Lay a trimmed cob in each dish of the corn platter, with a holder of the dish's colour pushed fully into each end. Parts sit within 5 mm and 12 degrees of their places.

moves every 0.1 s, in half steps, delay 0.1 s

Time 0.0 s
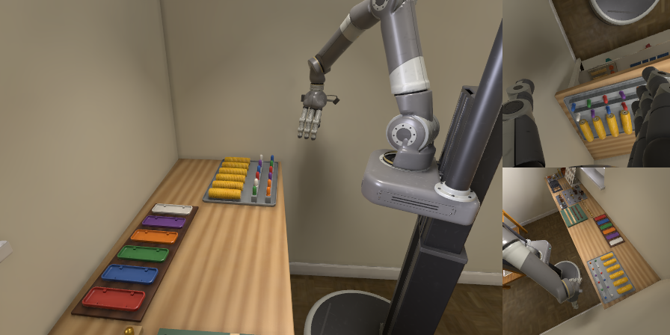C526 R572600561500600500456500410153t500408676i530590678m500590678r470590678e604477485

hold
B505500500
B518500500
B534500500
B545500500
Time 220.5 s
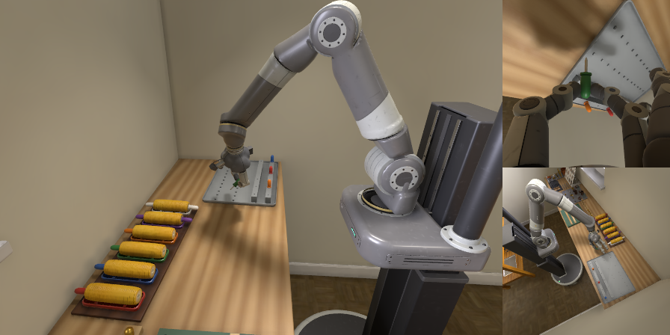C526 R487629486500591542452463580011t500481675i530599675m500515678r470599675e549498422

R450516393485516534500
R450516393485516534500
R450518391485514532500
R450520395487514532500
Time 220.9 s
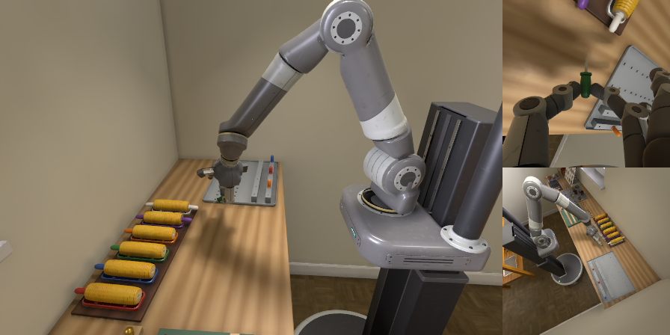C526 R476633462481592534473462588011t500481675i530599675m500515678r470599675e552496415

R452522399487514532500
R452524403487514532500
R456524407489514530500
R456528411489512528500
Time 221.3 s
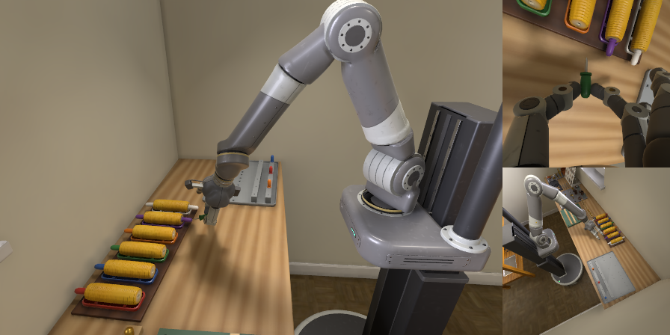C526 R464637439463589528492467594011t500481675i530599675m500515678r470599675e550500400

R456532413491512526500
R461538427494510522500
R469544445494506518500
R479546472496504512500e477554444
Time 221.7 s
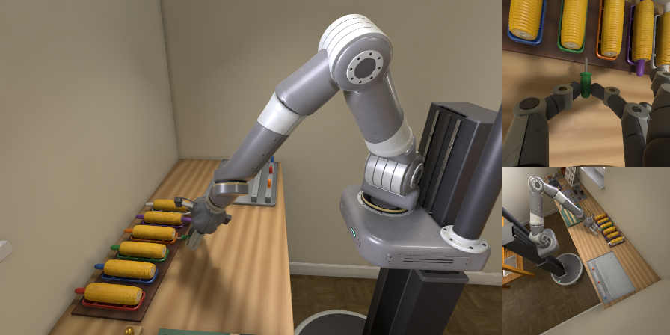C526 R455644420450582526506473596011t500481675i530599675m500515678r470599675e546510378

R486544492498502508500
R492534500
R496522502
R498512502
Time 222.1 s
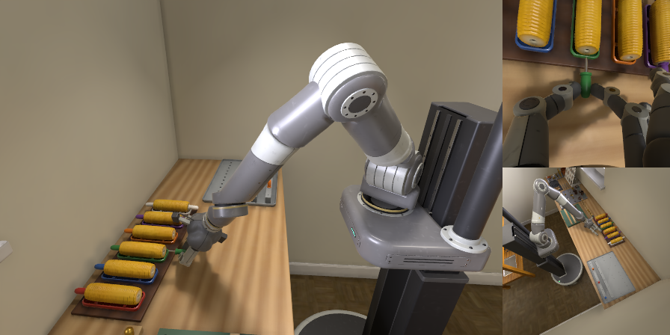C526 R451654416445579526510475596011t500481676i530599675m500515678r470599675e542520369

hold
hold
hold
Rm500486495r500499500
hold
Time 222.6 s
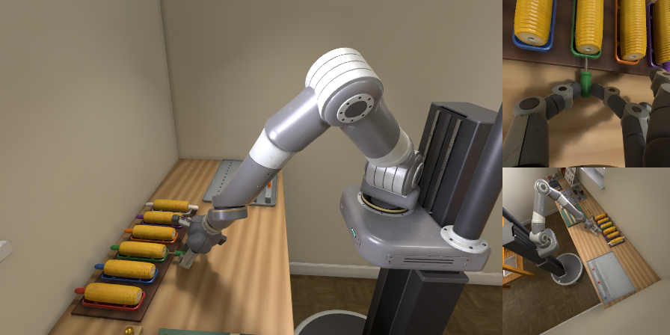C526 R451655416445579526510475596011t500481675i530599675m500515678r470599675e541521369

hold
R494498502498502500500t500510496r500498501
R488498504
R482500506500500500500
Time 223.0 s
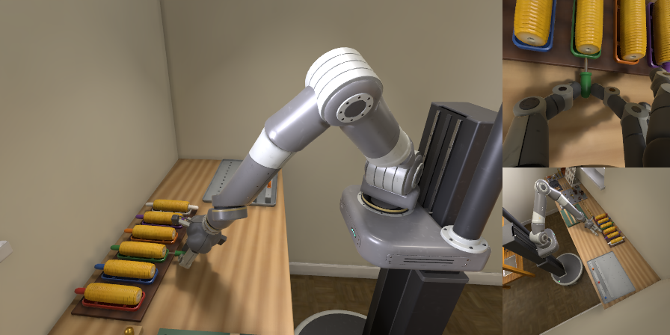C526 R450655416445580526510476597011t500481675i530599675m500515678r470598675e540521370

R482500504
R480498502
R480500502
R480500504
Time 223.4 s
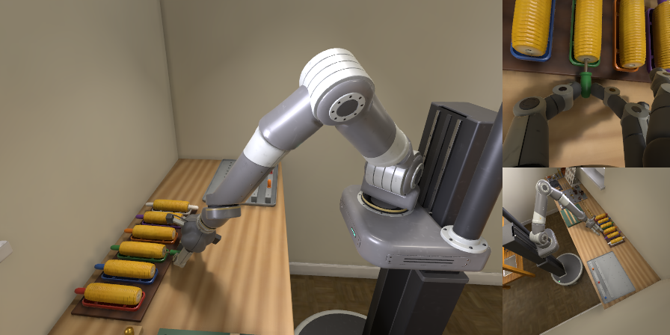C526 R446655417445580526510476597011t500481675i530599675m500515678r470596676e538522372

R480500502
R486500502
R490500502
R492500500
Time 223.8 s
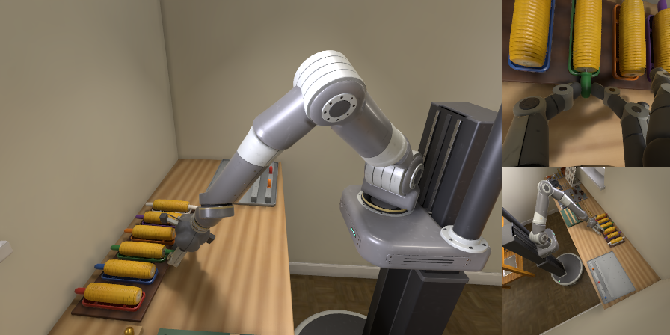C526 R442655417445580526510476596011t500481675i530599675m500515678r470596676e536523373

hold
hold
Rt500509497r500499500
R498502502t500504499m500493498
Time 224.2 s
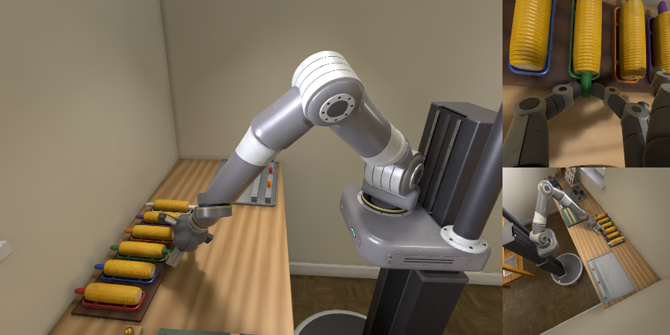C526 R441655417445580526510476597011t500481675i530599675m500515678r470596676e535523374

Rt500499500m500500501r500501500
Rt500498500m500502500r500501500
Rt500497500m500503500
Rt500496500m500503499
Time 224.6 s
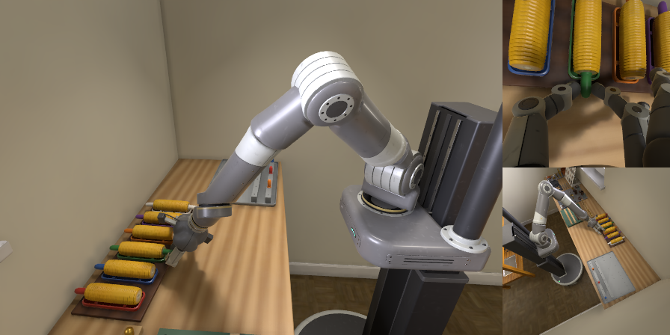C526 R441655418445580526510476597015t500479676i530599675m500517679r470596676e535523374

Rt500494500i500508495m500507499r500509495
R500500500t500497500i500514491r500516491
Rt500498500i500515490m500504500r500520487
R500498500i500515489r500515490
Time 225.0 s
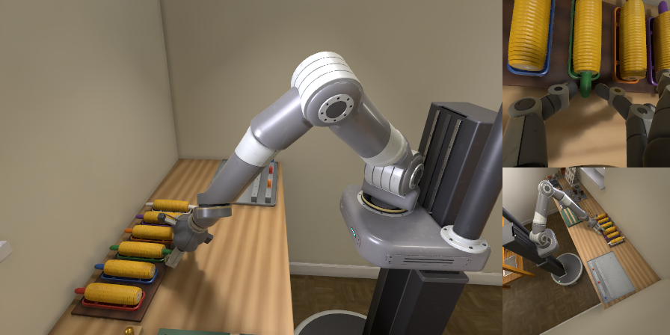C526 R441655418445580526510476597026t500475676i530609669m500524678r470608670e535523374

R502492500i500512491r500512490
R506484498i500509493r500508493
R510470496r500504496
R516458498500500498500r500503497
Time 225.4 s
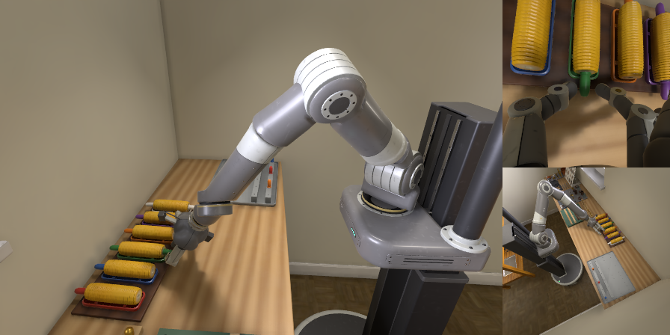C526 R442653417445580526510476597027t500474676i530624658m500524678r470619662e536522374

R532452523502498492500
R547454553504496486500r500503497
R558462579509492474500r500507494
R564472589513488462500r500507494
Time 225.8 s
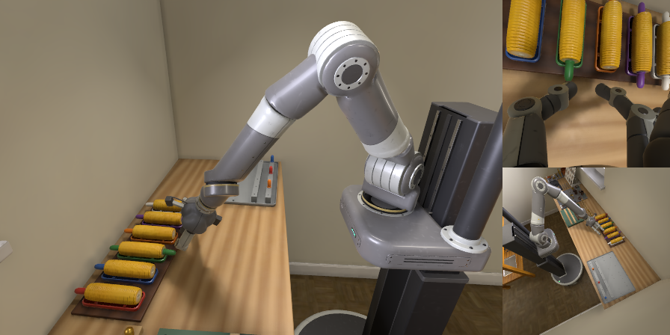C526 R450643425451583527506473596027t500474676i530625657m500524678r470618663e542511382

R562478589513486456500r500505496
R560484587515486452500r500503497
R560486589517486448500
R564488593517484446500
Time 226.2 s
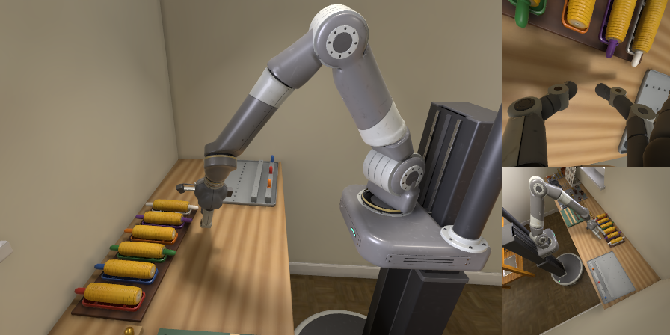C526 R464638445477592533485463592027t500474676i530625657m500524678r470623659e545502404

R566490599517484444500r500503497
R566494601519484442500
R566498597519484442500
R566500597519484444500
